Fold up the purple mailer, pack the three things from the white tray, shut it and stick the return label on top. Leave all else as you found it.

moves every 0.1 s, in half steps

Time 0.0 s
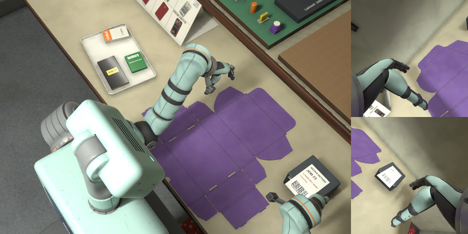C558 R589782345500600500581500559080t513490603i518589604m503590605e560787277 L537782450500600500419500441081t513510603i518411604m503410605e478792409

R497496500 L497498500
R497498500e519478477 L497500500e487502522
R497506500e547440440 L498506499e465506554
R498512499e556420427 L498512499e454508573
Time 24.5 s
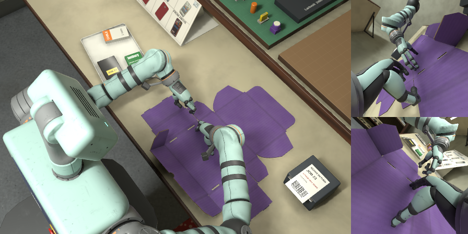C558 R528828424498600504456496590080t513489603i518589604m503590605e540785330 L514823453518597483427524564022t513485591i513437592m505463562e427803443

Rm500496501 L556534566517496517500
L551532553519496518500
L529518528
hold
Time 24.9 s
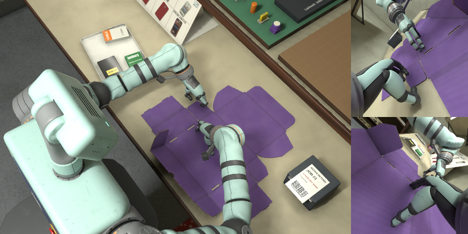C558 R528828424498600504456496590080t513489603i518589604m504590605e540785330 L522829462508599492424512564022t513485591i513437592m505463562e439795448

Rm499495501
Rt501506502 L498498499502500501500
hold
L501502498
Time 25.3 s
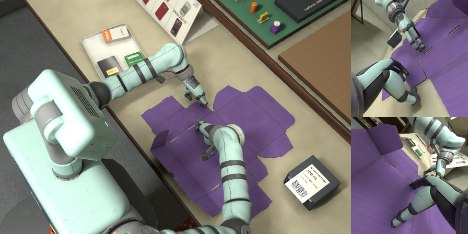C558 R528828424499600504456496590080t513489603i518589604m503590605e540785330 L521829462508599493424511564022t513485591i513437592m505463562e439795448

L502512497500500497500
L503518495498500496500
L506510495
L507504493t501500500
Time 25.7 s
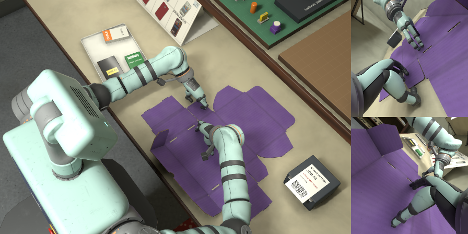C558 R528828424499600504456496590080t512489603i518589604m503590605e540785330 L522831461510599492424513564023t513485590i513437592m505463562e440796447

L508504489
L508502489498500499500
L505498493495500494500t501499501
Rt502507502m500495502 L503496495491500489500
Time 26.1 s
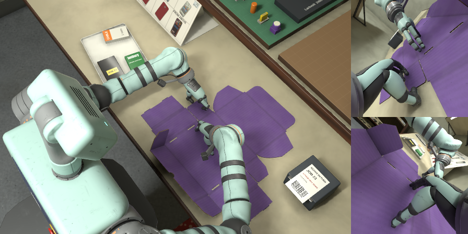C558 R528828424499600504456496590080t512489603i518589604m503589605e540785330 L523831460512599491424515564023t513486590i513437592m505463562e440796446

L503494495489500488500
L503492495488500489500
L503488495489500488500t501497500
Rt502508502m500496502 L503482495488500486500t501496499
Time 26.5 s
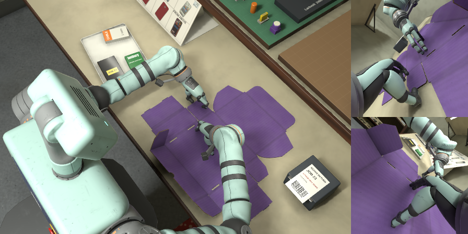C558 R528828424498600504456496590080t513489603i518589604m503589605e540785330 L523829460522596482426528562025t513487592i513437592m505463562e439797445

L503476492488500486500
L506474492489500485500t501495498
L508468489489500485500t502494498e502506490
Rt502509502 L509466487488500486500t502494498
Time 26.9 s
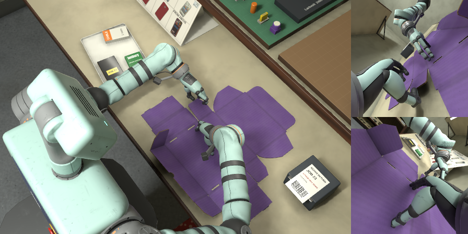C558 R528828424498600504456495590080t513488603i518589604m503589606e540785330 L524823459532591474430541559024t513487591i513437592m505463562e438798445

L508478489t502493498
Rt502509503m500497501
L505500493498500499500t502494499
Rt502509503 L505500493
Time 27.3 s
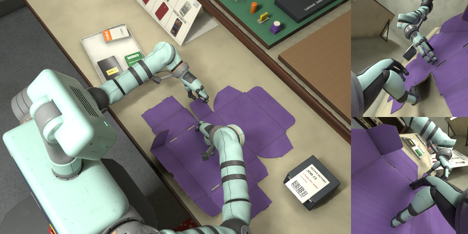C558 R528828424498600504456496590080t513489603i518589604m503589605e540785330 L524821459533590472431544558021t513484589i513437592m505463562e438798444

L507498490t502496500
L514484483498500496500
L522474476495502494500
Rm501497501 L523474470491502491500t502497501
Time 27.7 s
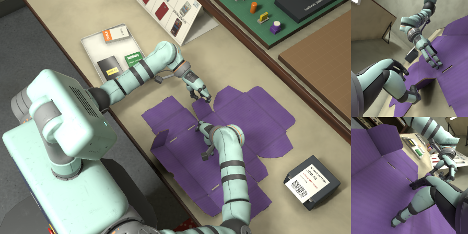C558 R528828424499600504456496590080t513489603i518589604m503589605e540785330 L527816456536588470433547557019t515482589i513437592m505463562e439798444

L526478467490500490500t501498502
L527488465493500493500t501500502
Rt501509502 L527496465t500502503
L525504468500500500500t499505504
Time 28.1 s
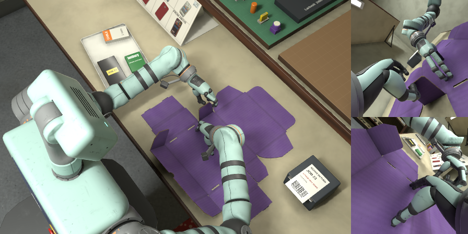C558 R528828424499600504456496590080t513490603i518589604m504590605e540785330 L532814449539586466435552556018t515480590i513437592m505463562e442799441

Rt501508502 L524506473505500503500t498506503
Rm500496501 L527508482509500509500
L532510489512500514500t499503501
L532514479518504520500t499502500
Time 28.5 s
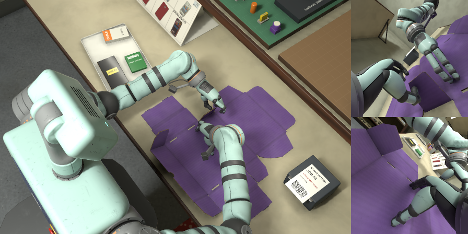C558 R528828424499600503456496590080t513489603i518589604m504590605e541785330 L539817445531591473431542560023t514485592i513437592m505463562e446797440

L531518466522508525500t499501499
L528526464522508525500e534474507
L523530467521508522500e532476503
L516532477519506518500t500499499e529480496
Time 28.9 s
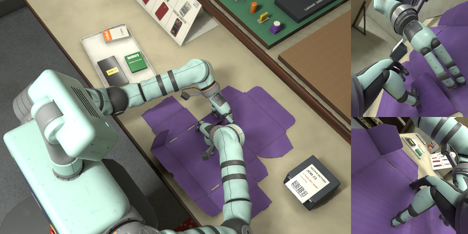C558 R528828424499600503456496590080t513489603i518589604m504590605e541785330 L544823438513598487430518569024t513486591i513437592m505463562e454792441

Rt500508502 L513530482516506516500e524480500
L506522487512506511500t501499499e518482503
L502514494508504506500t501499499e510488502
L501506498505502503500e506494502
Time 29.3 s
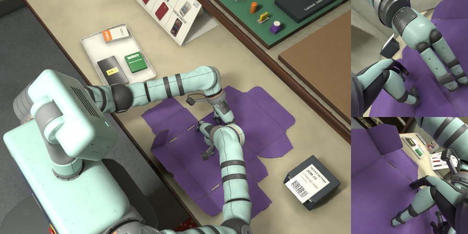C558 R528828424499600503456496590080t513490603i518589604m504590605e540784330 L545828436505600495431507572022t513485590i513437592m505463562e458788441

L499496502500500500500e499500504
Rm500495501 L492474511491496491500t501499500e483506510
L483456525485492487500
L470452540485490487500
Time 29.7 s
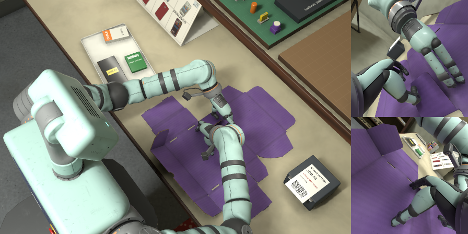C558 R528828424499600503456496590080t513490603i518589604m504590605e540784330 L543823439510599490430515570022t514484590i513437592m505463562e455790443

L460462553488492489500t501500501
L455484561493496493500t499501501
L451494559
Rt500509502m500495502 L452474530502500501500
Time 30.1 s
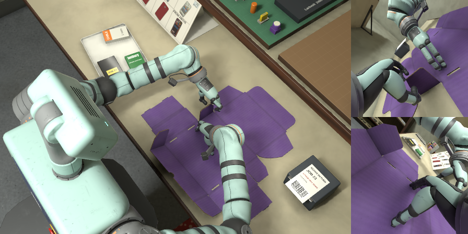C558 R528828424499600503456496590080t513489603i518589604m503590605e540784330 L532818452517597485428522566022t514485591i513437592m505463562e445791449

L448454505504502505500
L431464501504504505500
Rt500510502 L415490509502504504500
L410518517500502503500
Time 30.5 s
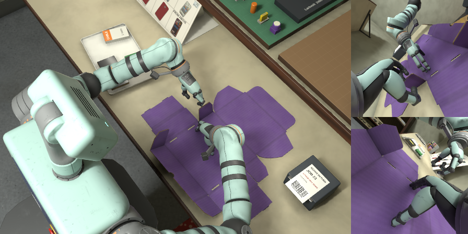C558 R528828424499600503456496590080t513490603i518589604m503590605e540784330 L516813453514598488429519568022t514485591i513437592m505463562e431792455

Rt500508502 L407538520499502504500e422524496
Rt500508501 L410550524501502506500
Rt500507501 L414556525
Rt500506500 L420554524500502503500
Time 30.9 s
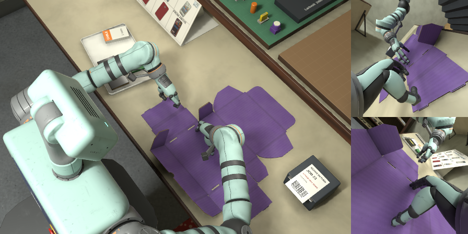C558 R528828424499600503456496590080t513490603i518589604m503590605e541785330 L499822458512599489429517568022t514485591i513437592m505463562e414797453

Rt499504500 L432548521
Rm500494501 L462526512
Rt500505501
Rm501494501
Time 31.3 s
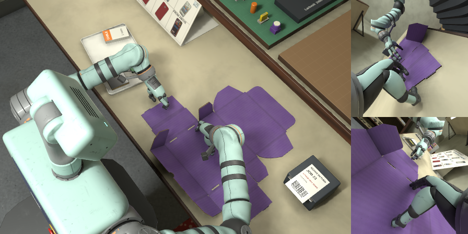C558 R528828424499600504456496590080t513488602i518589604m503590605e541785330 L489829461512599489429516569022t514485591i513437592m505463562e406798451

hold
hold
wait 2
Rm500494502 L503510495503500502500
L506518492505500503500
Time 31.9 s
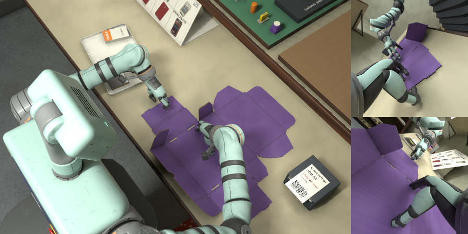C558 R528828424499600503456496590080t513488602i518589604m504590605e541785330 L489830460511599490429515569022t514485591i513437592m505463562e407798451

Rt499507501 L507512490
L507504490
L508502489
L508502489
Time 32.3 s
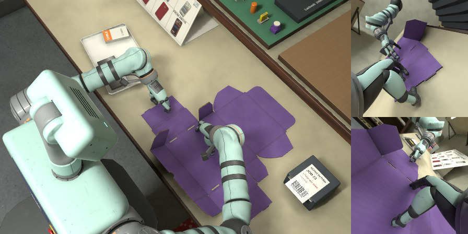C558 R528828424499600503456496590080t513489602i518589604m503590605e541785330 L491831459510599491429513569022t513485590i513437592m505463562e408799450

L507498493493500495500e504510488
L506496495490500490500t501499500
L503494495488500489500t501498500
L503492495488500489500
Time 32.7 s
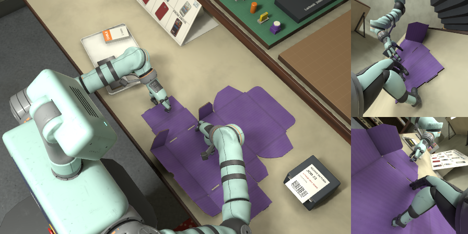C558 R528828424499600504456496590080t512490602i518589604m503589605e541785330 L491830458515598486430521568024t513487591i513437592m505463562e408800448

L503488495491500489500t501497499
L505484493490500490500t501496499
L505478493490500490500
L506472492490498490500t501494498
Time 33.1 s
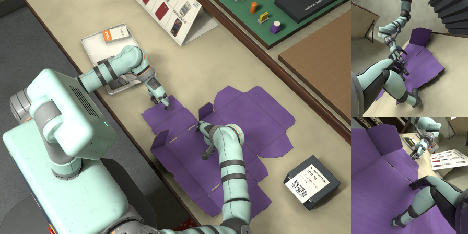C558 R528828424499600504456496590080t512490602i518589604m503589605e541785330 L491828458521596479432529567025t513488592i513437592m505463562e407801448

Rm500495501 L509468487491500491500
L511466484493500493500t501493497
Rt500505501m501496501 L511478488t502492498
L509492491t502492498
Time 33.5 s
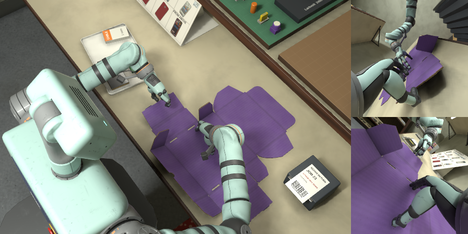C558 R528828424499600503456496590080t512490602i518589604m503589605e541785330 L492822457526593475433536565024t513486590i513437592m505463562e406800449

Rt501505501
Lt502494499
L506500492498500499500t502494499
Rm500497502
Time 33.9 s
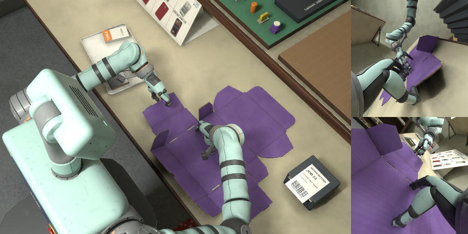C558 R528828424499600503456496590080t512489602i518589604m504589605e541785330 L492821457526593475433537565022t514484589i513437592m505463562e406800449

L509496487
L515482479500500500500t501495500
L521476471504500505500
Rm500498501 L525478468509498509500
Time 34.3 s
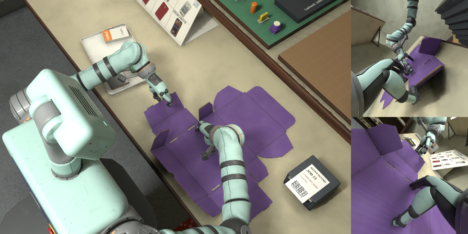C558 R528828424499600504456496590080t512490602i518589604m503589606e541785330 L494818455526593475433536565021t514483589i513437592m505463562e407799450

Rt502505502 L514488483511498512500t501497501
L490506515512500514500e498488513
L472530536512500514500t501500502e488492506
Rt502505501 L469556537511500512500t500503501e489502495
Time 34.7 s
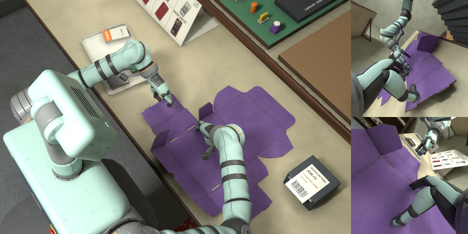C558 R528828424499600503456496590080t513490603i518589604m504589606e541784330 L492819456515598485430521568018t514480590i513437592m505463562e407797452

L480562525509500509500t499504501
Rt502504501 L494548508503500502500
Rm500499501 L507528490498500496500t499502500
Rt502504500m500498500 L519508477495500494500
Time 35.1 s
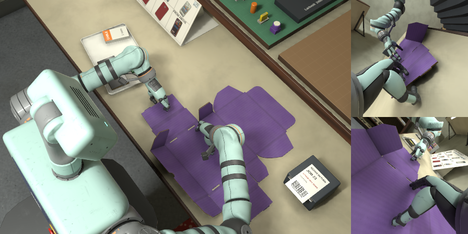C558 R528828424499600503456496590080t512490603i518589604m504589606e541784330 L490830459513598488429518568021t514484591i513437592m505463562e407800449

Rm500499500 L522484472491500491500
L520458475488500486500
L516438477488500486500
L518424474e508492513
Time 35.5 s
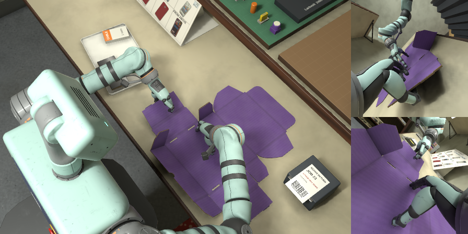C558 R528828424499600503456497590080t513490602i518589604m504590605e541784331 L494825454520596481431528567022t513485591i513437592m505463562e408800448

L526422467500500500500
L535424456504500505500
L544432445506500509500
L550444435508500510500e559480520
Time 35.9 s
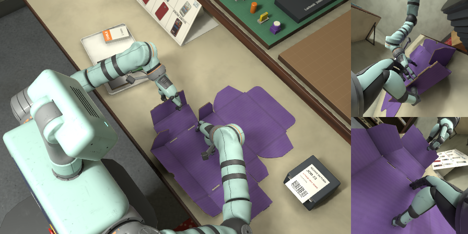C558 R528828424499600503456497590080t513490602i518589604m504590605e541784331 L502807444518597482430526567022t513485591i513437592m505463562e414796454

Rm500498502 L558458428510500510500e572486509
Rt502504501 L561476423509500509500e574488498
L535486454507500507500e547490499
L483488520t501500499
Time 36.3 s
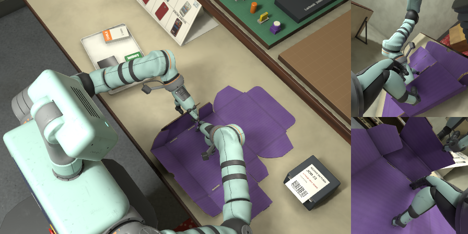C558 R528828424499600503456496590080t513491602i518589604m504590605e541784330 L513801430512599488429517568022t513485591i513437592m505463562e428792455

R500508497t502503501 L460488553503500502500
R498490499 L476486537505502506500
R498470499 L498486513509502509500
R500450497t500499501m500499500 L503490500505500506500
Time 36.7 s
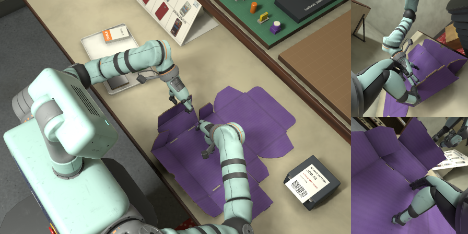C558 R528825424499600503456497590080t514493603i518589604m504588607e542783330 L508798438507600493429510570022t514485590i513437592m505463562e425787461

R499454494t499497500m500501499
R499474494t498497500 Lt499500501
hold
Rt499499500
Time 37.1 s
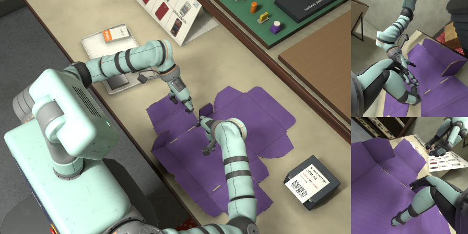C558 R528819424498600503456496590080t513490603i518589604m504589606e544781330 L508798438506600494428509569022t514485590i513437592m505463562e425787461

R498498499
Li500499501
Lt501503505i500494507m499500508
Lt502511512i501485513m499490528
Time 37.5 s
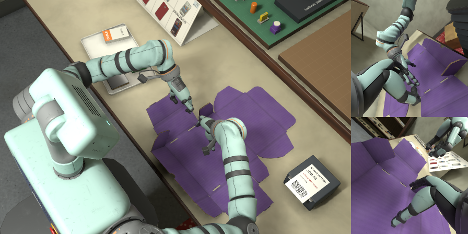C558 R528819424498600503456496590080t513490603i518589604m504589606e544781330 L508798438506600494428509569024t513485592i513435594m505463564e425787461

Lt501520512i502481511m498466540
L500498497t500522508i504481505m499454534
Li503491501m499459517
Lt498507500i503496500m500474504
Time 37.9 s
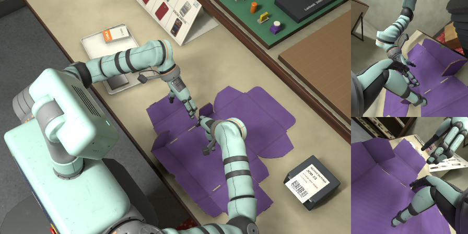C558 R528819424498600503456496590080t513490603i518589604m504589606e544781330 L508798438506600494428509569077t514508604i516413604m503423605e425787461

Lt499503499i501498500m500487500
hold
Li500499500
Ri499500500m500491500
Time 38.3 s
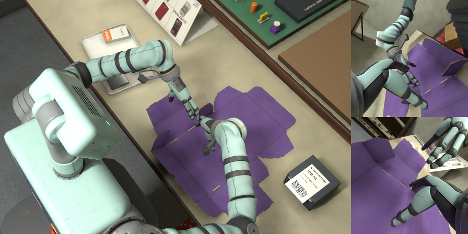C558 R528819424498600503456496590080t513490603i518589604m504589606e544781330 L508798438506600494428509569081t513510603i517411604m503411605e425787461

Ri497500500m500472494
Ri496500500m501455476
Ri496500500m501458463
Ri498500500m499475467
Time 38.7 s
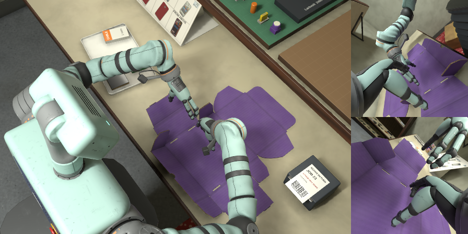C558 R528819424498600503456496590064t513490603i516585605m505548586e544781330 L508798438506600494428509569081t513511603i517411604m503411605e425787461

Rm499488480
Ri498502499m501497492
Rm501499494
R500494483504502501500t500503501i499496501
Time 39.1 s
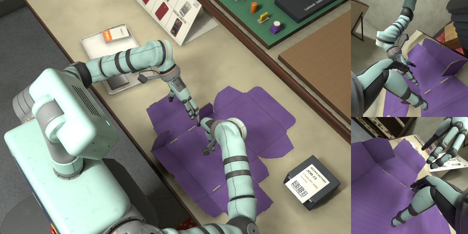C558 R528819424498600503456496590060t513490603i513588604m505537565e544781330 L508798438506600494428509569081t513511603i517411604m503411605e425787461

R500486437514504505500t500508501i500491500e504528422
R499480394523506509500t500511497i500486492 L505506489
R498478374525506510500t500512492i500486488 L525532464502498501500
R499476370520504509500t500511487i500490487 L542556444503496502500e538538453
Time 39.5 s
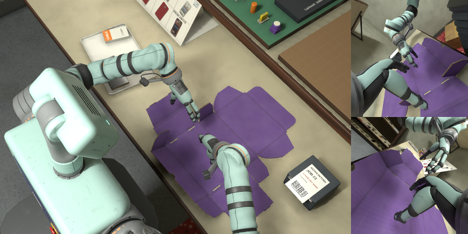C558 R528816409495599515460484590044t513499604i513575602m505537563e544787305 L509800436506600494428509569081t513511603i517411604m503411605e427789459

R495478372518504510500t500510489i500491493 L546566437505496503500e542542444
R488480374516504509500t500511492i500497497 L548568436503496502500e542538444
R481484374517504507500t500504497i500497500 L548568438503496502500e540534443
R477496383520504509500t500502499i500497500 L540564447
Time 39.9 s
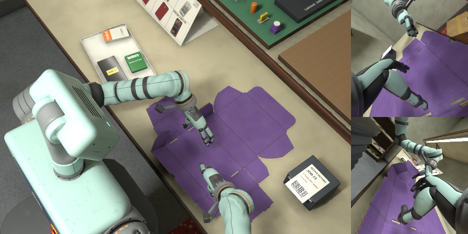C558 R526812377489594531465467588026t513513591i513566591m505537562e535784272 L522817421503600496426505567081t513511603i517411604m503411605e436797447

R481524406533506516500t500501500i500498500e397506389 L520552468503498500500
R491542433537508516500t501507499i501495499m500500498e382536424 L504544491
R499528467523508509500t500503500i500499500m499500500e427528468 L499538502
Rt500503499i500496499m500500499 L498532503
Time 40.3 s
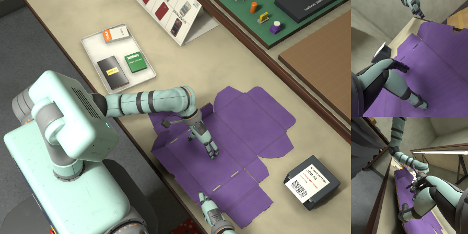C558 R523817363483584552473446580020t513517590i514562591m505537561e516787255 L524828417503600498425504566081t513511603i517411604m503411605e437801441

R500500503t500498500i500501500m500500501 L498518503
Rt500499500
Lt500498501
hold
R499498502
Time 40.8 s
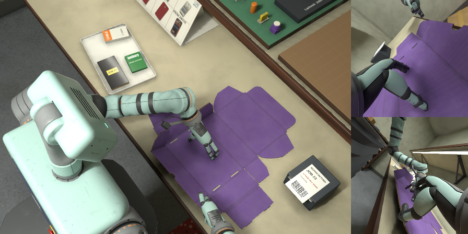C558 R523818363483584552474446580021t513516590i514563591m505537562e515787255 L525828417503600498425504566081t513512603i517411604m504411605e437801440

Lm500498501
R494510498 Lt500497501
R486528495
R497538505 L498516503
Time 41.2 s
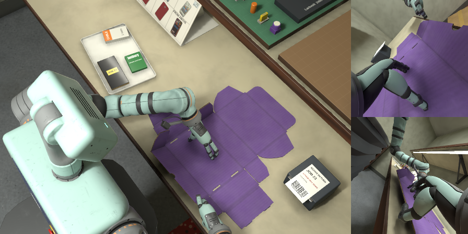C558 R522821362483584552474446580021t513516590i514563591m505537562e513789255 L524828417504600498425504566081t513511603i517411604m504411605e437802440

R517538521
R524514524498498499500 Lt500497501
R525482517498496499500
R520462517496492499500
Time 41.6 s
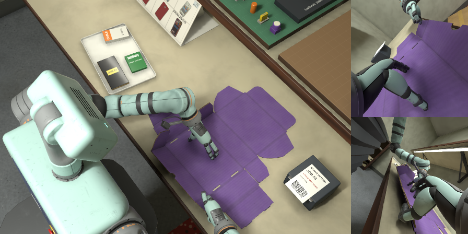C558 R526824366483584551472446579022t513516590i514563591m505537562e516791259 L525828417504600498425504566081t513511603i517411604m504411605e437802440

R514454522492486497500 Lt500496501
R504454532491482496500
R493456544491480496500
R483466552491480496500
